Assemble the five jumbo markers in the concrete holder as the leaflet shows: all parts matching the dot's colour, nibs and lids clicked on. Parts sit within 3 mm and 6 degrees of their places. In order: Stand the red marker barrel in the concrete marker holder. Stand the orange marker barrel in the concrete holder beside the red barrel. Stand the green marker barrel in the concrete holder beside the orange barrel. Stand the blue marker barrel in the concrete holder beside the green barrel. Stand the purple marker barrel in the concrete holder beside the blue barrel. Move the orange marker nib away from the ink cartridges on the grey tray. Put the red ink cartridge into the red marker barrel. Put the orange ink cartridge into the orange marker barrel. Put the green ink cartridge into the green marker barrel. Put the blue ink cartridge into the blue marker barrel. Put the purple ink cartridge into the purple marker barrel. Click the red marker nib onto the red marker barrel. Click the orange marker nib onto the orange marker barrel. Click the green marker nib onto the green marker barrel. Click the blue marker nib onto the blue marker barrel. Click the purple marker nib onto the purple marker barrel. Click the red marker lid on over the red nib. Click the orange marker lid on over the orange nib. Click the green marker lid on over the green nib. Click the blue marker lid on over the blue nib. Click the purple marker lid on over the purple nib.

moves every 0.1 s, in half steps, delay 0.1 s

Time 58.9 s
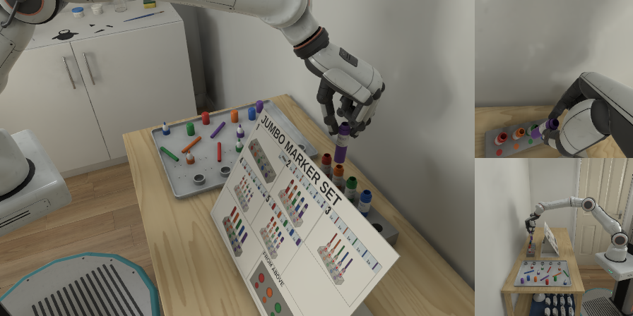C540 R550619414499600500596501471008t521545676i522585678m509564589r486560580l469559572e413544420

R554504414500508498500
R552530420500508498500
R543550429498508498500
R532572450498506498500
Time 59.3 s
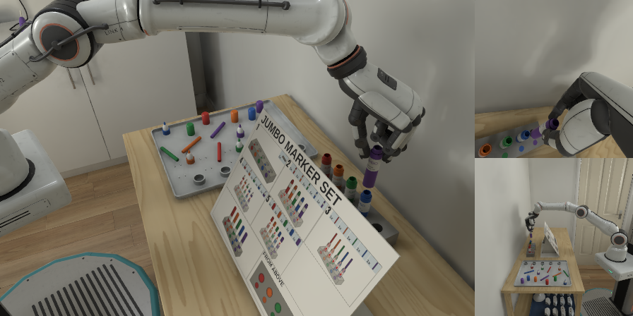C540 R562623396498600500594502466008t521545676i522585678m509564589r486560580l469559572e425561413

R522582468498506496500
R511576483
R504560494498504498500
R500538500
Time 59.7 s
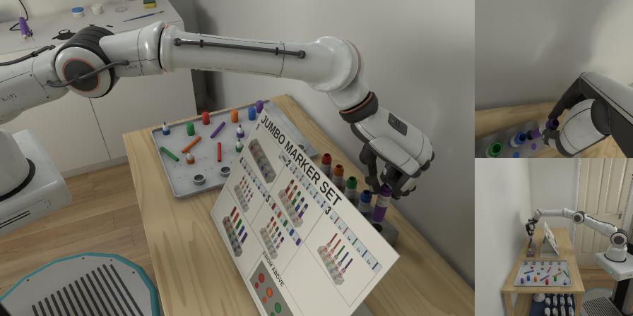C540 R566640389499600500593501462008t521545676i522585678m509564589r486560580l469559572e431574410

R498526502
R498508500500500498500
hold
hold
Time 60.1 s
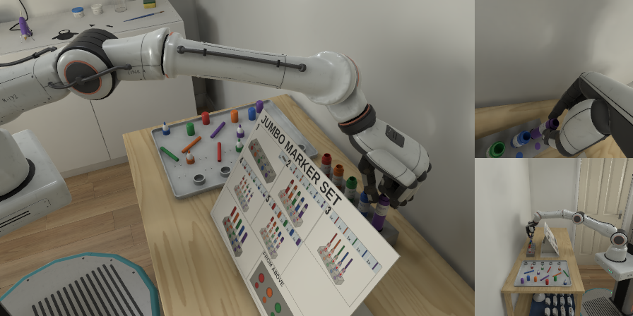C540 R566645389499600500592501461008t521545676i522585678m509564589r486560580l469559572e432575410

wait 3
R496496502
hold
R496496502
hold
